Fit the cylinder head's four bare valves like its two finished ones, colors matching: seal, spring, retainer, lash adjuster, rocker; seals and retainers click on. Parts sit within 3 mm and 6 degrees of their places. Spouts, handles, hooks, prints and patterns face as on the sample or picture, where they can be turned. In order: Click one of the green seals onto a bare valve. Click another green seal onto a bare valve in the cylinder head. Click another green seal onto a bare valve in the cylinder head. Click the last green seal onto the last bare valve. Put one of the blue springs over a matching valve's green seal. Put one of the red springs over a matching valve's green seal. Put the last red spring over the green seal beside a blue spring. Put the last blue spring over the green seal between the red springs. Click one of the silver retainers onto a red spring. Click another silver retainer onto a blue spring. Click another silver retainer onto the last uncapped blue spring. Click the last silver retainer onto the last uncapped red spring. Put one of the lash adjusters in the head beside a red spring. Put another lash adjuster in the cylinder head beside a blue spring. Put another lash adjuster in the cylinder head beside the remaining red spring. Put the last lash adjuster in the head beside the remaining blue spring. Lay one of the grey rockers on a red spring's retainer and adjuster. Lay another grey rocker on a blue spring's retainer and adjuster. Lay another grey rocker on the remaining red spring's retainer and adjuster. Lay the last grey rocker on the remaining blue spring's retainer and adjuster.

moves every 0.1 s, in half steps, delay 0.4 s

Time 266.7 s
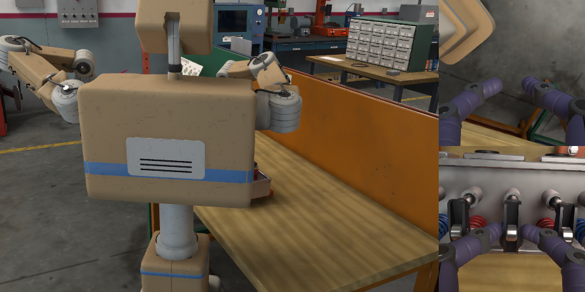C522 R515653622498600500456499590017t500482645i500516646e541567574 L393642581500600500422500563018t500518646i500483646e349556555

R576448447e590446476
R584456439i500506500e592448466
R586464436498500498500
R584468437
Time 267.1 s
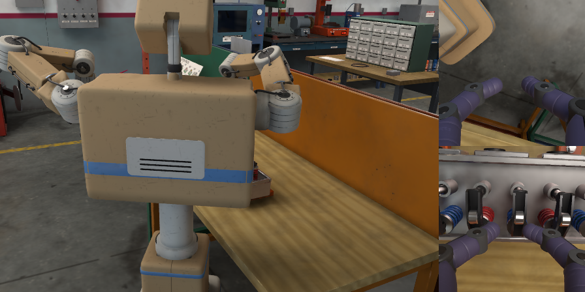C522 R520643618498600500456499590034t500474646i500525647e551559572 L392642581500600500422500563018t500518646i500483646e350556555

R584470437e576466449
R586472438e572468443
R588472436
R586476436498500498500
